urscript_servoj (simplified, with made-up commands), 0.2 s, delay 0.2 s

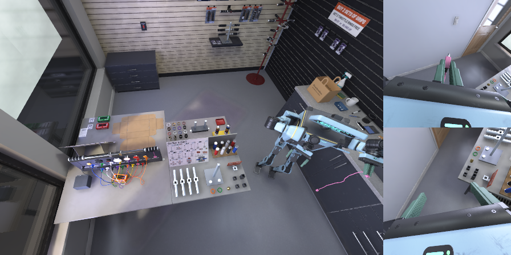R joints 141 39 -88 117 -99 102 -88, 477 -182 478, 63 -20 -75, -31 -95 -1, 108. L joints 153 41 -82 110 -106 90 -112, 489 176 653, 90 0 -44, 1 -100 1, 12. Torso joints 466. Base. Camera 1298 -742 1642, -53 -22 -82, -42 90 3
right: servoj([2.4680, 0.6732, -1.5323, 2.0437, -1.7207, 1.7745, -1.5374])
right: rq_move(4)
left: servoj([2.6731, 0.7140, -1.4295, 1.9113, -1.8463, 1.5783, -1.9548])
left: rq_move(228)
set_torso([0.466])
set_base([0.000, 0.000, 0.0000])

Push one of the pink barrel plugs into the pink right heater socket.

right: servoj([2.4680, 0.6724, -1.5326, 2.0431, -1.7207, 1.7748, -1.5372])
left: rq_move(254)
set_base([0.012, 0.011, -0.0255])
